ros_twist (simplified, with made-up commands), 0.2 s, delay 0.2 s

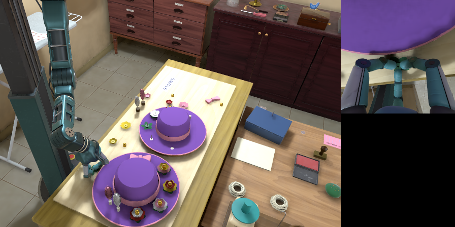R 177 -416 11, 0 0 -100, -95 -33 0, 12, tips 0 -14 137, 12 7 137, -12 7 137. Base. Camera 351 -1162 1001, 13 72 -68, 99 -13 5

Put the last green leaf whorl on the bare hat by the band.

twist: {linear: {x: 0.009, y: 0.005, z: 0.056}, angular: {x: 0.01, y: 0.00, z: -0.02}}
gripper: {position: 0.000}
thumb: {thumb_x: 0.000, thumb_y: 0.000, thumb_z: 0.000}
index: {index_x: 0.000, index_y: 0.000, index_z: 0.000}
middle: {middle_x: 0.000, middle_y: 0.000, middle_z: 0.000}
cmd_vel: {linear: {x: 0.000, y: 0.000}, angular: {z: 0.00}}
